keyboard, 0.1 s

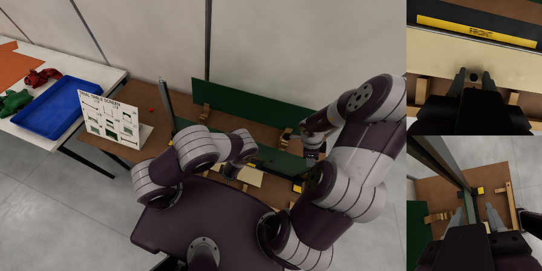R 465 645 259, 43 89 -17, -37 0 -93, 52. L 145 912 286, 12 94 32, 93 0 -36, 40. Base. Camera 1689, 0 86 50, 100 0 0

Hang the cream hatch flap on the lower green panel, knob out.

L> w1 x40
